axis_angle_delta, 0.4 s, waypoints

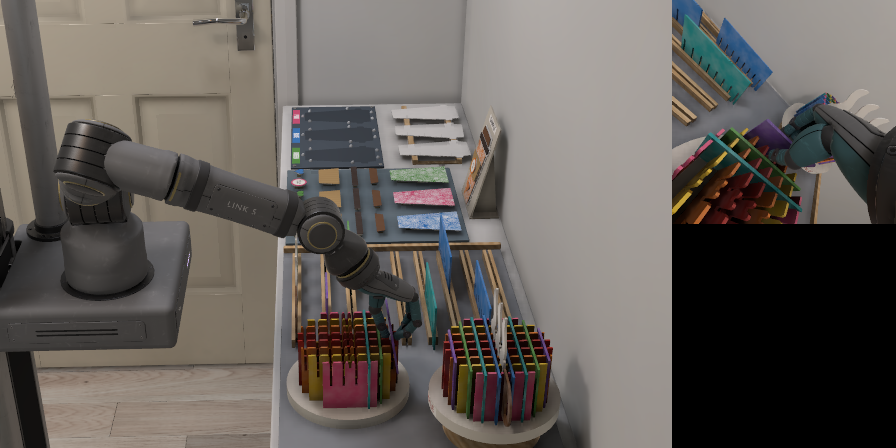R 507 -202 913, 0 0 -100, 100 1 0, 7, tips 13 28 105, 17 50 105, 4 45 101. Base. Camera 390 -1490 1811, 2 87 -49, 100 -3 0

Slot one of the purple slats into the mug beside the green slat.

position: -0.2 0.0 0.2; rotation: 0.57 -0.39 -0.73 0.2; gripper: 1.7; thumb: 0.0 -0.2 0.0; index: 0.0 0.1 0.0; middle: 0.0 1.5 0.7
base: 0.0 0.0 0.0
